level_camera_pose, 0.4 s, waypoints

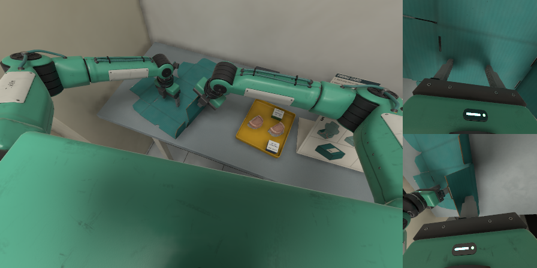R -2 561 425, -33 91 24, 74 40 -54, 0. L -152 673 531, 0 100 0, 81 0 -59, 80. Base. Camera 688, 0 89 45, 100 0 0
R500640356467591524574540446000 L462668383500600500581500441080 B500500500

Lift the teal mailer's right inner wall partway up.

R487644365470593523575538446000 L462670382501600500581499441080
